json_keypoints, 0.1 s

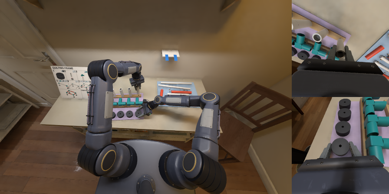R 409 111 29, -24 73 -64, 95 32 0, 57. L 601 142 129, 1 0 -100, 51 -86 1, 26. Base. Camera 47 8 780, 58 7 -81, 11 -99 0
{"right": {"points": [438.4, 23.9, 105.6, 372.6, 99.2, 29.0, 445.5, 123.5, 28.7]}, "left": {"points": [599.9, 142.4, 248.6, 612.5, 122.0, 128.8, 589.0, 161.8, 128.4]}, "base": [0.0, 0.0, 0.000]}

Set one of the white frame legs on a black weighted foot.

{"right": {"points": [437.6, 23.8, 105.0, 376.4, 100.6, 28.3, 439.8, 121.8, 28.0]}, "left": {"points": [586.5, 140.8, 282.3, 597.8, 124.6, 162.5, 576.4, 155.9, 162.2]}}
